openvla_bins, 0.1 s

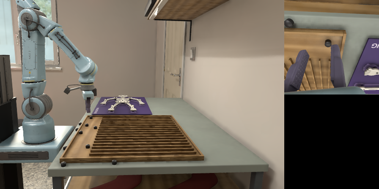R -263 65 1041, -2 98 18, -33 -18 93, 40. Base. Camera 1173, 2 -98 -18

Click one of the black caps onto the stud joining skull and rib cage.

131 134 130 128 128 128 98 128 128 128
